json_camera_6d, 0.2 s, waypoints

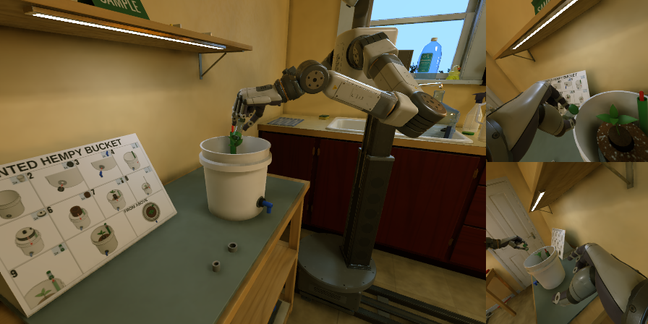R 124 -282 1118, 8 74 -67, -96 -11 -24, 55, tips 15 -1 125, 15 94 125, 6 44 74, -10 40 66, -21 39 59. L -10 -109 667, -43 74 52, 90 35 25, 10, tips 13 -27 124, 16 -59 126, 7 -45 63, -10 -42 56, -22 -42 51. Base. Camera 456, 1 -94 -34
{"right": {"position": [0.124, -0.282, 1.118], "rotation": [0.251, -0.667, -0.701, -0.965, -0.112, -0.239], "gripper": 0.055, "thumb": [0.015, -0.001, 0.125], "index": [0.015, 0.094, 0.125], "middle": [0.006, 0.044, 0.074], "ring": [-0.010, 0.040, 0.066], "little": [-0.021, 0.039, 0.059]}, "left": {"position": [-0.010, -0.109, 0.667], "rotation": [-0.005, -0.572, 0.820, 0.904, 0.348, 0.249], "gripper": 0.010, "thumb": [0.013, -0.027, 0.124], "index": [0.016, -0.059, 0.126], "middle": [0.007, -0.045, 0.063], "ring": [-0.010, -0.042, 0.056], "little": [-0.022, -0.042, 0.051]}, "base": [0.000, 0.000, 0.000]}

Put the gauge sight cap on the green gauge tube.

{"right": {"position": [0.124, -0.282, 1.118], "rotation": [0.251, -0.667, -0.701, -0.965, -0.112, -0.238], "gripper": 0.055, "thumb": [0.015, -0.001, 0.125], "index": [0.015, 0.093, 0.125], "middle": [0.006, 0.044, 0.074], "ring": [-0.010, 0.040, 0.066], "little": [-0.021, 0.039, 0.059]}, "left": {"position": [-0.012, -0.148, 0.696], "rotation": [-0.046, -0.700, 0.712, 0.907, 0.270, 0.323], "gripper": 0.000, "thumb": [0.015, -0.036, 0.122], "index": [0.018, -0.049, 0.123], "middle": [0.007, -0.045, 0.063], "ring": [-0.011, -0.042, 0.057], "little": [-0.021, -0.042, 0.051]}, "base": [0.000, 0.000, 0.000]}
